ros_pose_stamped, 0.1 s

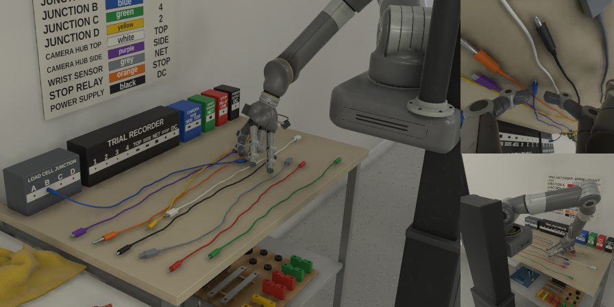R 537 -90 22, 18 39 -90, -83 56 8, 23, tips 0 -25 158, 30 125 157, 0 22 160, -30 125 157. Base. Camera -388 1323 761, 52 -76 -40, -82 -58 3
pose: {position: {x: 0.5373, y: -0.0904, z: 0.0220}, orientation: {x: -0.450, y: 0.865, z: 0.136, w: 0.176}}
gripper: {position: 0.0231}
thumb: {thumb_x: 0.0000, thumb_y: -0.0248, thumb_z: 0.1585}
index: {index_x: 0.0303, index_y: 0.1247, index_z: 0.1567}
middle: {middle_x: 0.0000, middle_y: 0.0216, middle_z: 0.1599}
ring: {ring_x: -0.0303, ring_y: 0.1248, ring_z: 0.1568}
base: {forward: 0.0000, left: 0.0000, turn_left: 0.000}

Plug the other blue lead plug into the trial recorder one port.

pose: {position: {x: 0.5392, y: -0.0890, z: 0.0349}, orientation: {x: -0.376, y: 0.899, z: 0.121, w: 0.186}}
gripper: {position: 0.0181}
thumb: {thumb_x: 0.0000, thumb_y: -0.0228, thumb_z: 0.1575}
index: {index_x: 0.0303, index_y: 0.1247, index_z: 0.1577}
middle: {middle_x: 0.0000, middle_y: 0.0206, middle_z: 0.1599}
ring: {ring_x: -0.0303, ring_y: 0.1238, ring_z: 0.1568}
base: {forward: 0.0001, left: 0.0000, turn_left: 0.000}
